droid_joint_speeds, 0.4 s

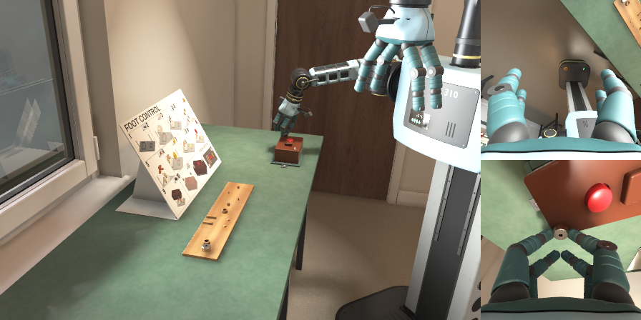R joints 91 142 -103 116 -108 65 129, 161 -638 81, 15 -27 -95, 87 49 0, 17, tips 19 -16 131, 19 17 131, -19 7 128, -19 -9 129. L joints 149 25 -127 70 -40 104 -57, 468 186 452, 0 0 -100, 0 -100 0, 112, tips 19 66 131, 19 -66 131, -19 -66 131, -19 66 131. Torso joints 575. Base. Camera 1004 686 617, -41 -82 -39, -90 44 2

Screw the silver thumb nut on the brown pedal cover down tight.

[0.08, -0.10, -0.04, 0.00, -0.17, 0.27, 0.83, 0.78, -0.001, -0.026, 0.005, 0.003, 0.035, 0.008, 0.000, 0.015, 0.002, 0.000, -0.017, 0.002, 0.00, 0.01, 0.00, 0.03, 0.00, -0.02, 0.01, 0.00, 0.000, 0.000, 0.000, 0.000, 0.000, 0.000, 0.000, 0.000, 0.000, 0.000, 0.000, 0.000, 0.006, 0.000, 0.000, 0.000]
